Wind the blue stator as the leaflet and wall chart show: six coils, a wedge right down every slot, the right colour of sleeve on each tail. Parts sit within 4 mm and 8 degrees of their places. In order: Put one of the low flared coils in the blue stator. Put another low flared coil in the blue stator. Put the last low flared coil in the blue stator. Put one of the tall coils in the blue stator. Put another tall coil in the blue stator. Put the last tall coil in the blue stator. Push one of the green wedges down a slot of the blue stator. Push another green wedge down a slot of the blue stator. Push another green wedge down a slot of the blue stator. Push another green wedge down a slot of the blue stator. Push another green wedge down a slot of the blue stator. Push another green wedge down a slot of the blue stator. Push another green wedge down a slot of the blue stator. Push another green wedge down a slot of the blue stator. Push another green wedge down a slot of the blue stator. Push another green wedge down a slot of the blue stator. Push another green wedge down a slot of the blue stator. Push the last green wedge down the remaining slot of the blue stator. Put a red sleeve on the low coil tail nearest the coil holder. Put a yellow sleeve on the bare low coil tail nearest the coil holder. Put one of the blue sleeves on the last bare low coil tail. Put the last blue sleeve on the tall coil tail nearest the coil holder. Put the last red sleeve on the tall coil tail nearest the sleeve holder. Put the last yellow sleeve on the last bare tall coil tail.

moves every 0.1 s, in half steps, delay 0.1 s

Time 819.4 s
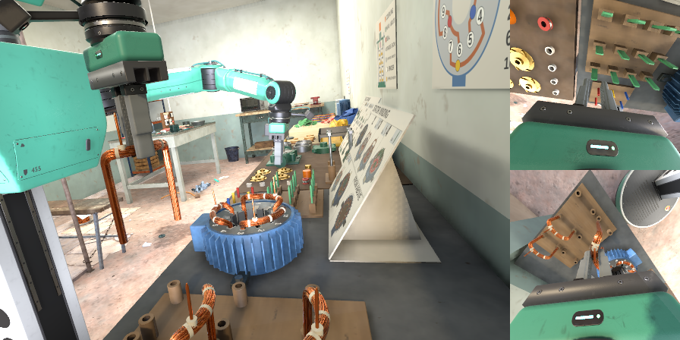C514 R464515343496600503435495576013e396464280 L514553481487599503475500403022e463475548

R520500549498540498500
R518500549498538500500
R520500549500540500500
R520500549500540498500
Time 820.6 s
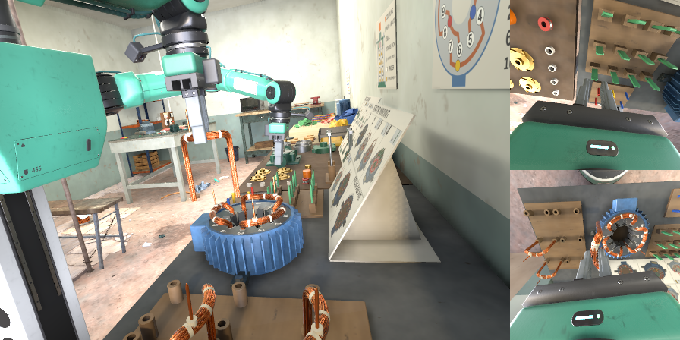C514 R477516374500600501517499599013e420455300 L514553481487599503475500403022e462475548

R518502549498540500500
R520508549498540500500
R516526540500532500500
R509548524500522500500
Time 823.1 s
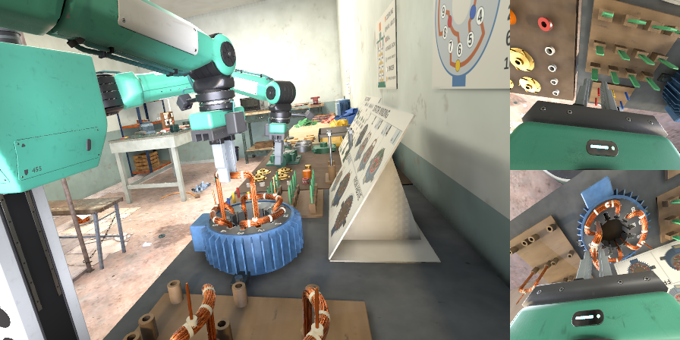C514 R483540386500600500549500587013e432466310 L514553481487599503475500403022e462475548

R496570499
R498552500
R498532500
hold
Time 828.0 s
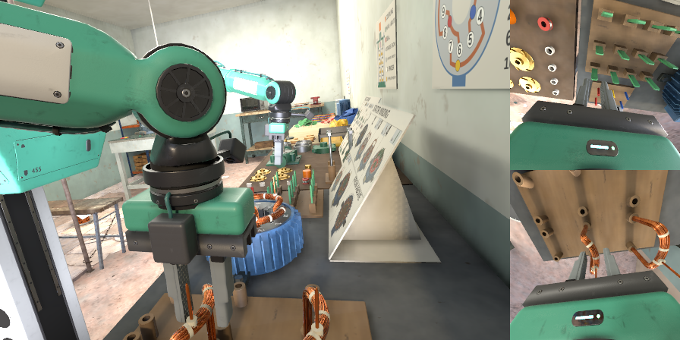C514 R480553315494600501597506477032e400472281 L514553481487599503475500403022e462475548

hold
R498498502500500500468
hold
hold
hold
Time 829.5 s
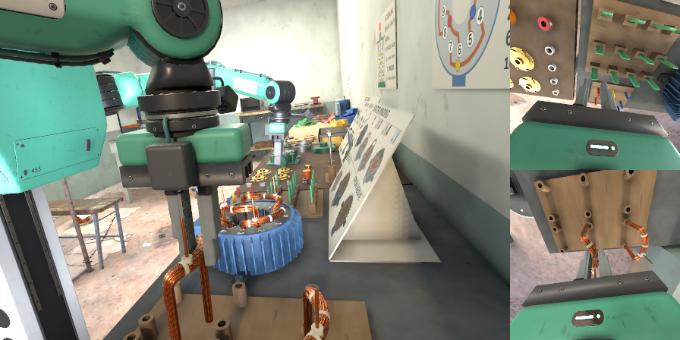C514 R481538319494600500599506487013e400465282 L514553481487599503475500403022e462475548

R498474555500460498500
R498476557500460498500
R498478555500460500500
R498478555500460500500
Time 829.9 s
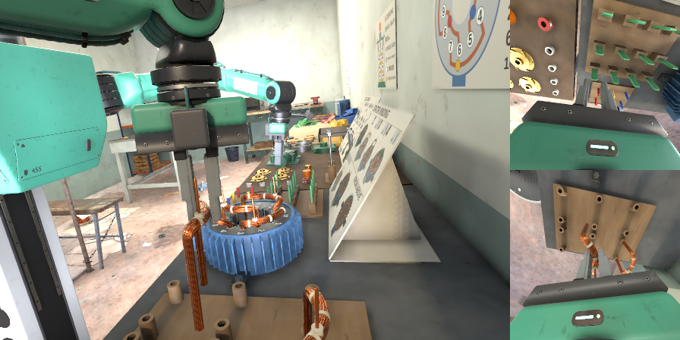C514 R481533331495600499599505516013e403463284 L514553481487599503475500403022e462475548

R498478557500460498500e524486520
R498478557500460498500e526484522
R498478557502460498500
R498476555502460500500
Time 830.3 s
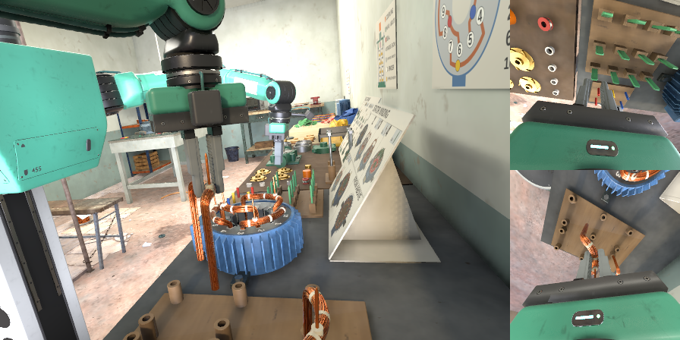C514 R481528342496600498590504544013e408460288 L514553481487599503475500403022e462475548

R498478555500460500500
R498476557500460498500
R496478554500462498500
R498476555502460498500
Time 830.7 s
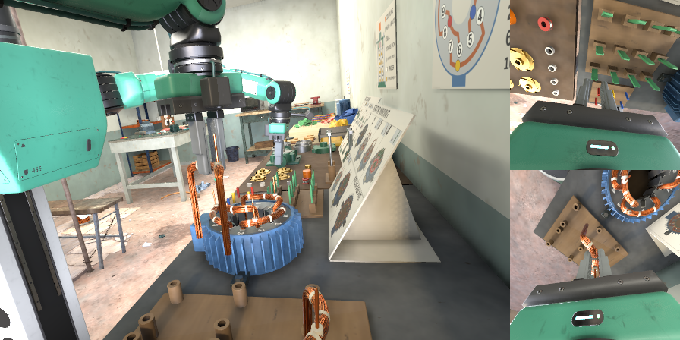C514 R481524354497600497573504568013e413458293 L515553481487599503475500403022e462475548

R498478555502460498500
R498478557500460498500
R496478556500460500500
R498476557502460500500e528488533
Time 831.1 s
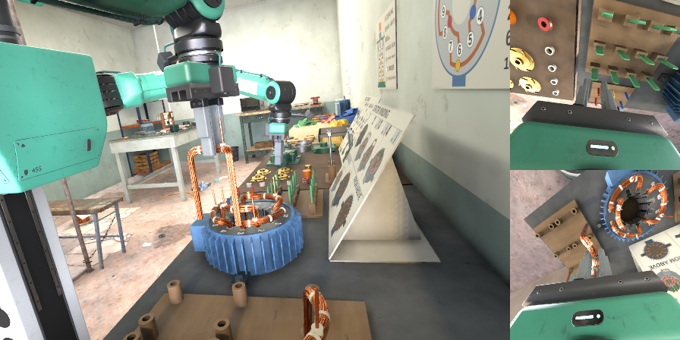C514 R481519367499600497547503588013e420456299 L514553481487599503475500403022e462475548

R498476555502460498500
R496478554500460498500
R496478554500462500500
R498478555502460500500
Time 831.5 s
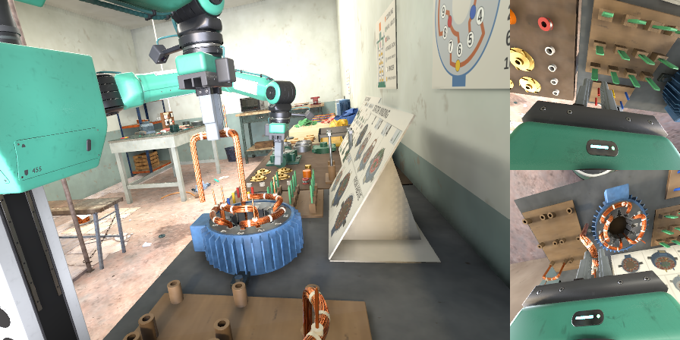C514 R481516378500600498523502597013e424454304 L514553481487599503475500403022e462475548

R498478555502460498500
R496478554502460498500
R496476554502460500500
R496476554502460500500
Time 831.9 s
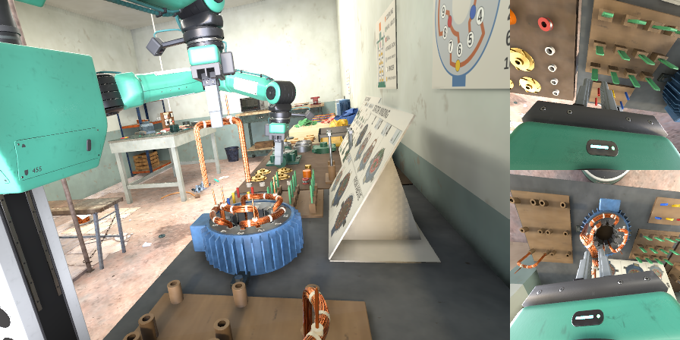C514 R481511389500600499494501600013e429453311 L515553481487599503475500403022e462475548

R496478554500462500500
R496478554500460498500
R496480554502460498500
R496486554502460500500
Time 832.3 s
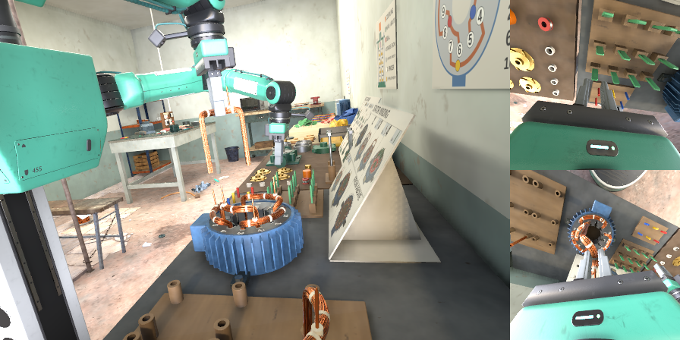C514 R481507403500600500462500592013e435452321 L515553481487599503475500403022e462475548

R497514542502468500500e523510536
R498558526500482500500e518526518
R498588510500492500500
R498590500
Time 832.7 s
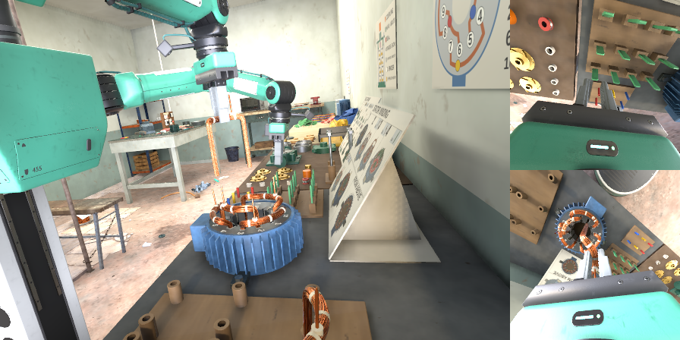C514 R481514409500600500448500585013e439454326 L514553481487599503475500403022e462475548

R497576497
R496556499
R496538499
R498522500
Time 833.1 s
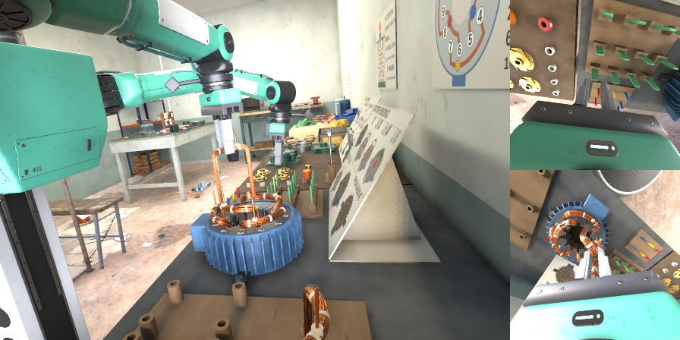C514 R481530409500600500447500585013e441463326 L515553481487599503475500403022e462475548

R498512498
hold
R497500497
hold
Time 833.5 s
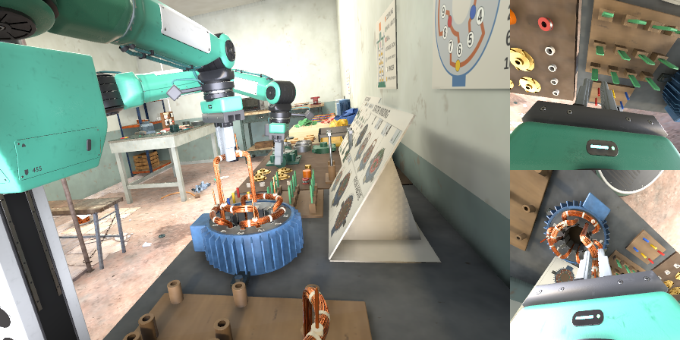C514 R481532409500600500447500585013e441465326 L515553481487599503475500403022e462475548

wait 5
R497498497
hold
hold
hold
R498504498500498500500
R500510498
R500518500500498500500
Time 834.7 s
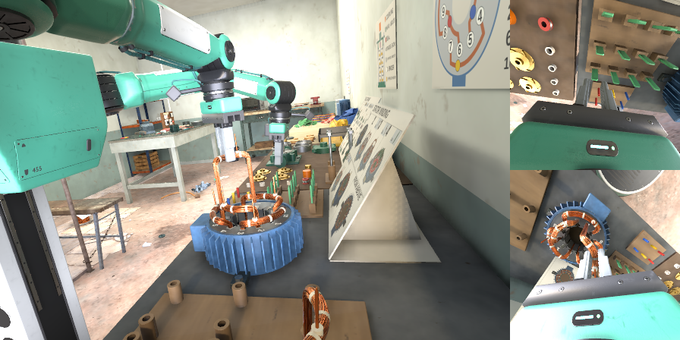C514 R481533409500600500447500585013e441465326 L514553481487599503475500403022e462475548

R498524500
R498538500
R497554497
R497566497
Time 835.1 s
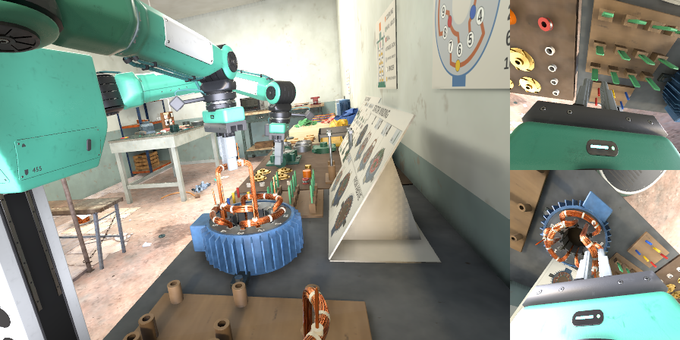C514 R482539409499600500446500584013e442468326 L514553481487599503475500403022e462475548

R497568497
R498552500
R498532500
R496512499
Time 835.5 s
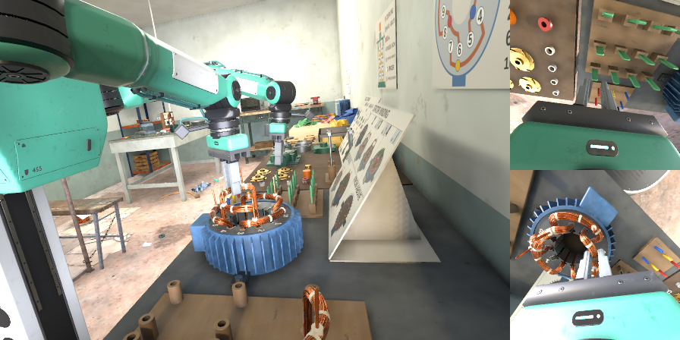C514 R482553409499600500446499584013e444477327 L515553481487599503475500403022e462475548

R497502497
hold
hold
R497502497500500500519
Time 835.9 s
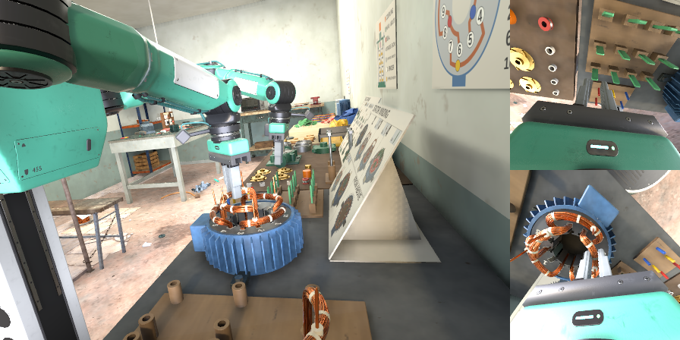C514 R482554409500600500446500584013e444477327 L514553481487599503475500403022e462475548

hold
hold
hold
hold
R498494498
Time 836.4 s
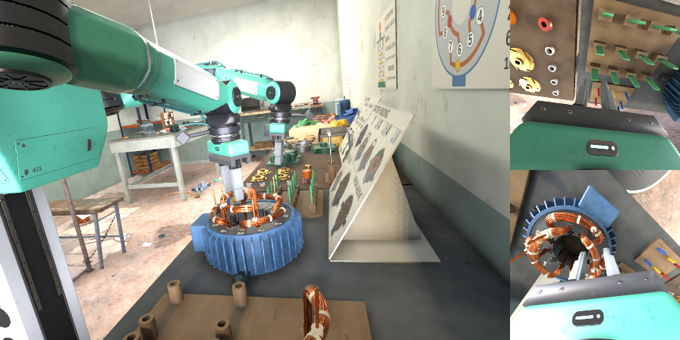C514 R482554409500600500446500584032e443477327 L514553481487599503475500403022e462475548

R498476498
R498446498e498468502
R502432482500496500500
R509440451502488500500
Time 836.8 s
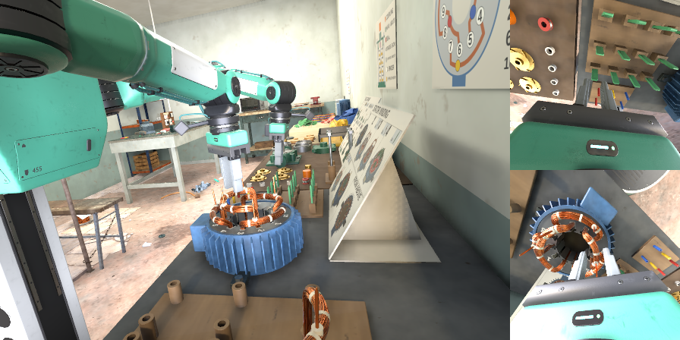C514 R482545408500600500445500584032e442471325 L515553481487599503475500403022e462475548

R518464418502480500500
R525482395502478500500
R529490388502478502500
R529492388502478502500
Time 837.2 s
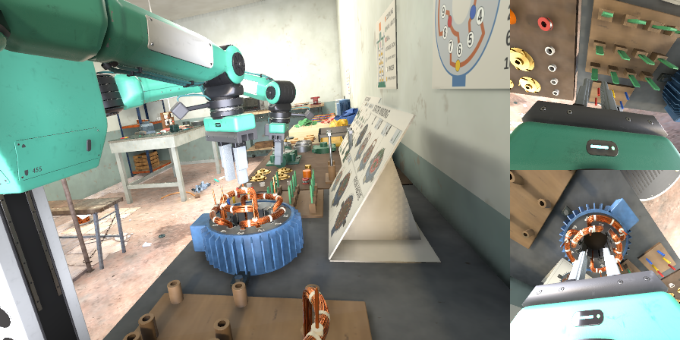C514 R486541391499600501435498576032e437470315 L514553481487599503475500403022e462475548

R529492388500478500500
R527494387500478500500
R529494386500478500500e464502457
R529494386500478500500
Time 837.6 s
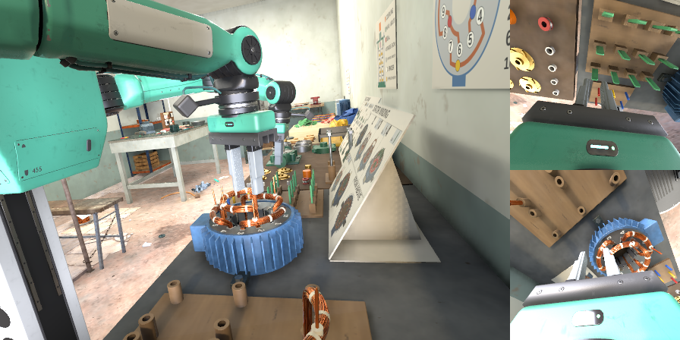C514 R494539365498600502422497563032e426472301 L514553481487599503475500403022e462475548

R529492388500478500500
R527494387502478502500
R527492387502478502500
R527494385500478500500
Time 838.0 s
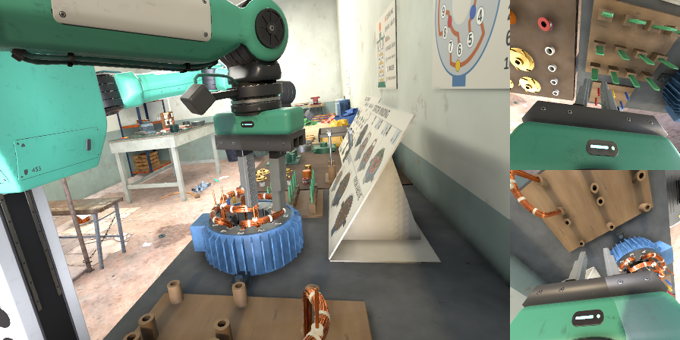C514 R499538344496600503414495551032e422473296 L514553481487599503475500403022e462475548

R529492388500478500500
R528492390500478500500
R528496391500478500500
R524506399500478500500e510506508
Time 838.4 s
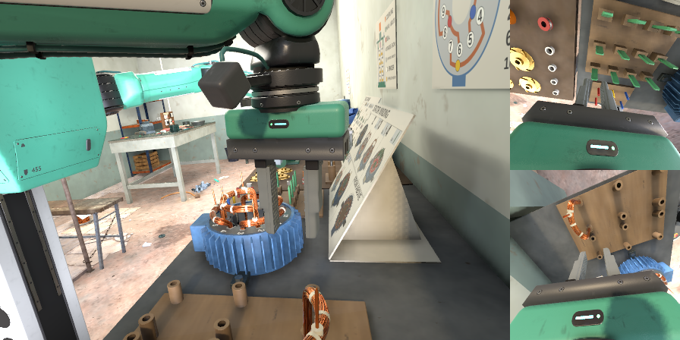C514 R506537321495600503407494537032e418475293 L514553481487599503475500403022e462475548

R514526425500480502500
R504554464498484500500
R495568493498490500500
R494558501
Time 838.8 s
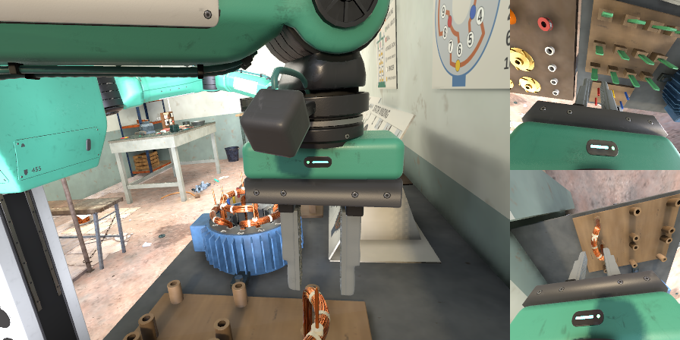C514 R509545308494600502403494524032e419478294 L514553481487599503475500403022e462475548

R496538501
R498524502
R498512502
R498504502
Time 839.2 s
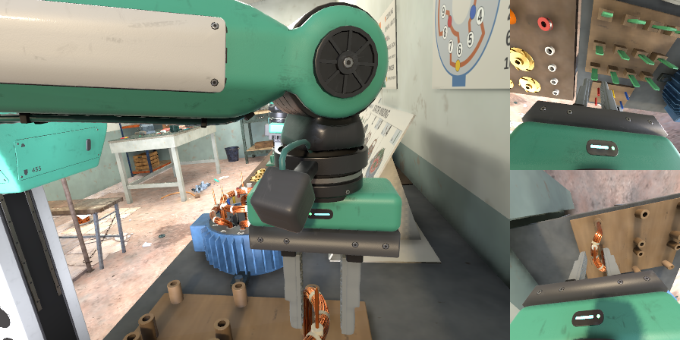C514 R508553308494600502403493523032e420482294 L514553481487599503475500403022e462475548

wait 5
R498498502
hold
hold
R498498502
hold
R498498502500500500468
hold
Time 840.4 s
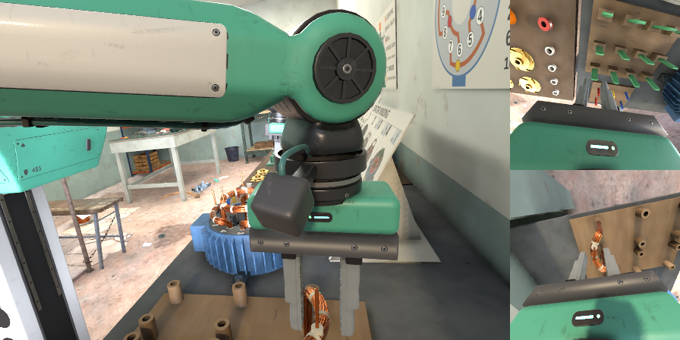C514 R508553308494600502403494523032e420482294 L514553481487599503475500403022e462475548

R498498500
hold
hold
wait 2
R498494500
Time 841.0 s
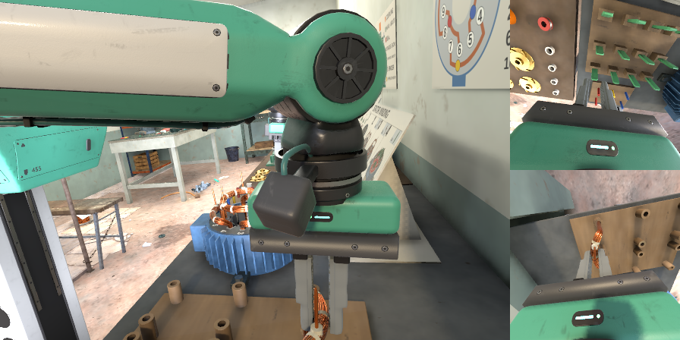C514 R508553308494600502403493523013e420483294 L514553481487599503475500403022e462475548

R500484500
R502452498
R503422503
R500416529498498498500
R495432560500494500500
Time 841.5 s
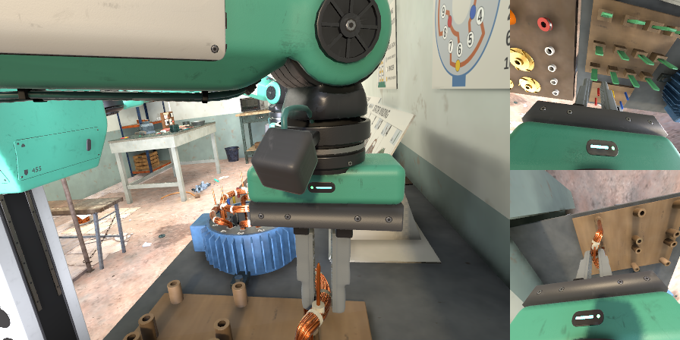C514 R509545308494600502403494523013e420479294 L515553481487599503475500403022e462475548

R493448589500492500500
R491462605500492498500
R491470615500490498500e527480528
R491470615500490498500
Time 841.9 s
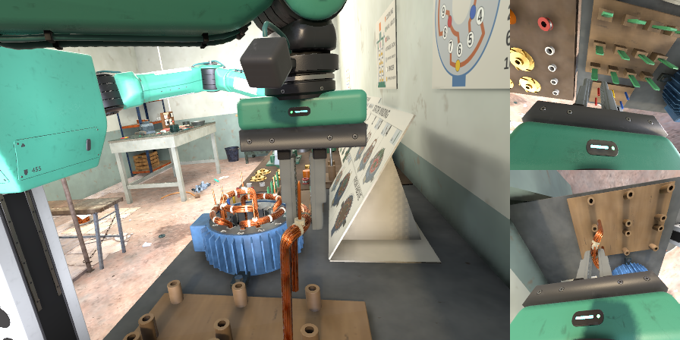C514 R508534325495600501402495519013e421474296 L514553481487599503475500403022e462475548

R489470614500492498500
R489470614500492498500
R489470614500492498500
R490470612500492498500
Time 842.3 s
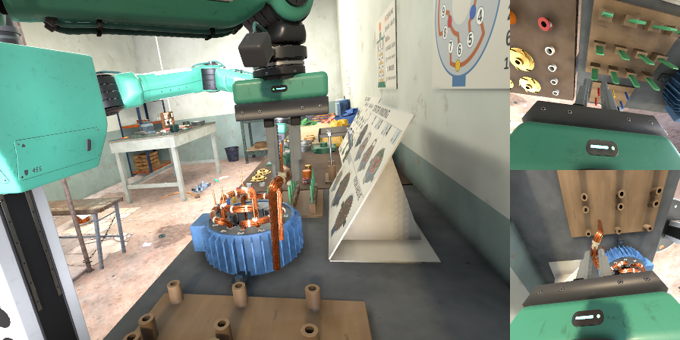C514 R506528352497600501401497512013e428469304 L514553481487599503475500403022e462475548

R490470612500492498500
R489470614500490498500e538480560
R489470614500490498500e537478563
R488470610500492498500
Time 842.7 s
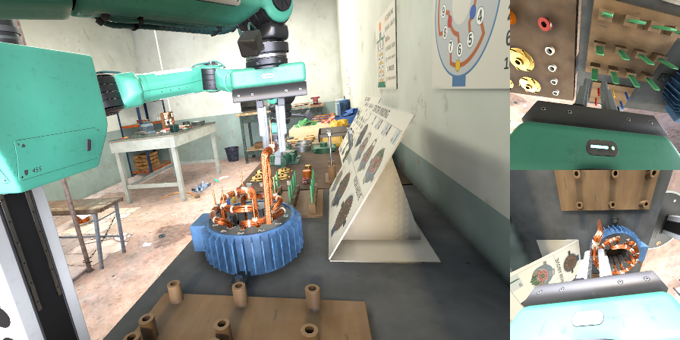C514 R505523373498600500400498506013e434466313 L515553481487599503475500403022e462475548

R489476606500492498500
R491486598500492498500
R493518562502492498500
R494550525502494498500
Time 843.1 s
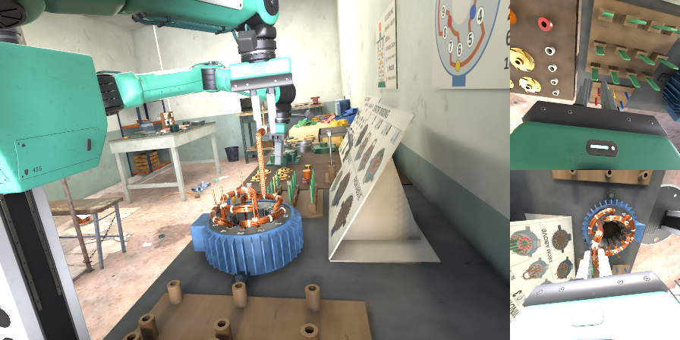C514 R503519395499600500400499500013e441462326 L514553481487599503475500403022e462475548

R498558502
R498548498
R496530499
R496518499
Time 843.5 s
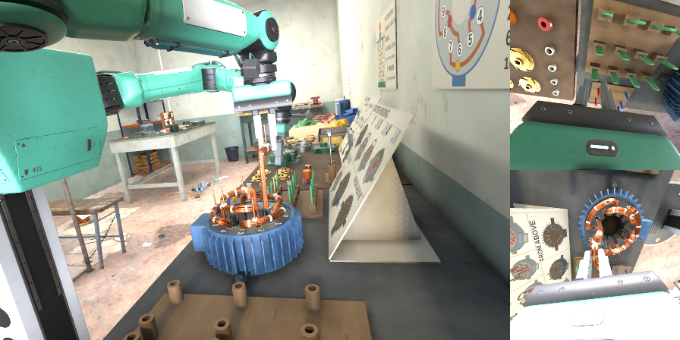C514 R503530399500600501400500497013e443469327 L515553481487599503475500403022e462475548

R497506497
R497502497
hold
hold
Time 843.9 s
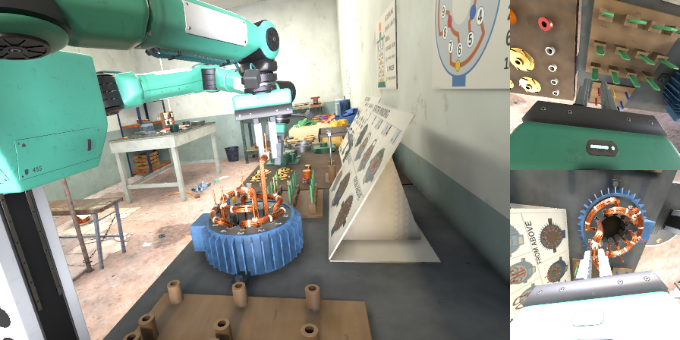C514 R503532399500600501400500497013e443470327 L514553481487599503475500403022e462475548

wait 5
R499504496498500498500
R500510492499498496500
R499518494
R499524496
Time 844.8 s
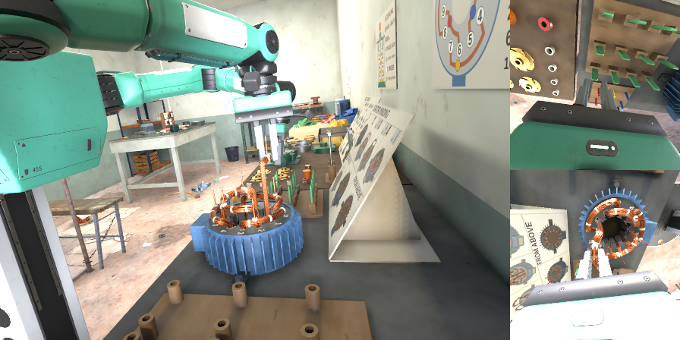C514 R503534398502600500400502496013e443470326 L515553481487599503475500403022e462475548

R498540500
R496556499498500500500
R497568497
R497568497e505530507
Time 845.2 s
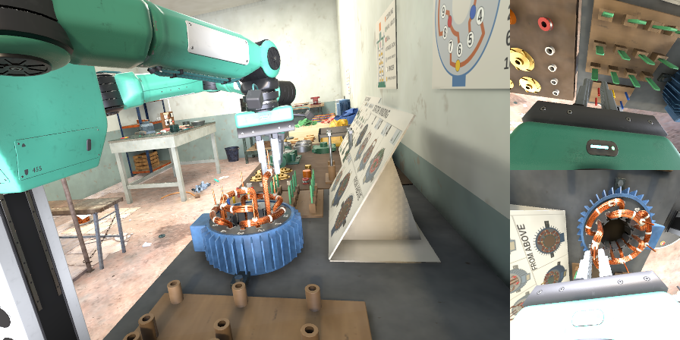C514 R504542398502600500400502496013e443474327 L514553481487599503475500403022e462475548

R497550497e505524507
R497528497
R497510497
hold
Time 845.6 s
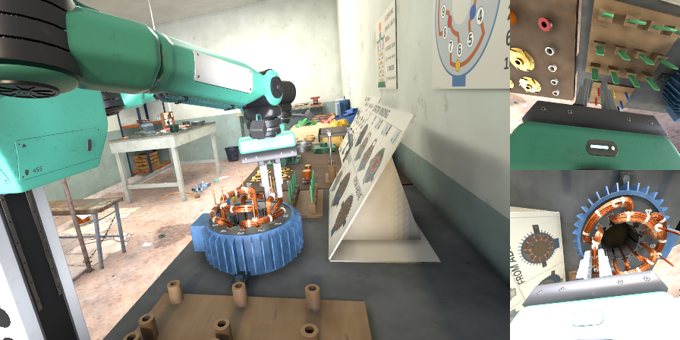C514 R504553398502600500400502496013e444480327 L515553481487599503475500403022e462475548

hold
R498500498500500500519
hold
hold
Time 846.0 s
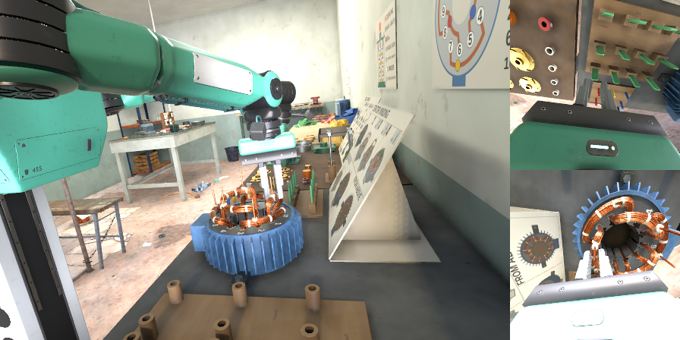C514 R504554398502600500400502496026e444480327 L514553481487599503475500403022e462475548

hold
L498498500
R496496499 L496508499
R496492499 L496518499
R498468500 L496530499
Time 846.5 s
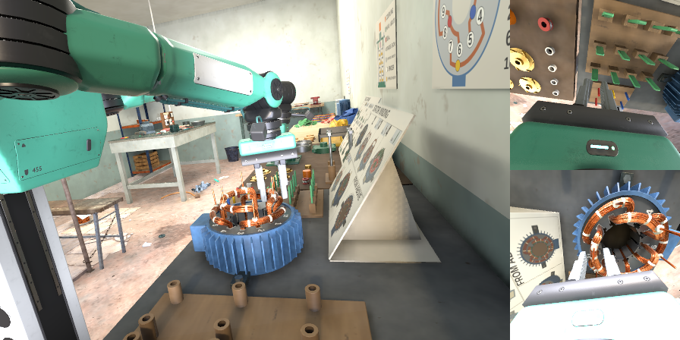C514 R503554398502600500400502496032e444480327 L514554481487599503475500403022e462475548

R497440497 L496534499
R492414488 L496530499
R486412472 L498518500500500498500
R472432441 L496508499
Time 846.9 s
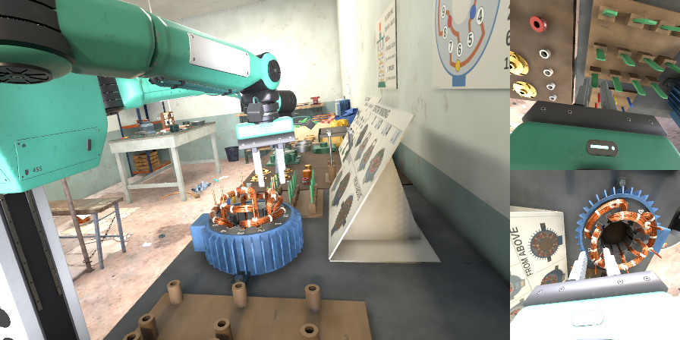C514 R503543397502600500400502496032e443474326 L514561481487599503475500403022e463478548

R458464411 L497500497
R452482393
R453482389502500502500e440490417 L498498498
R452482393
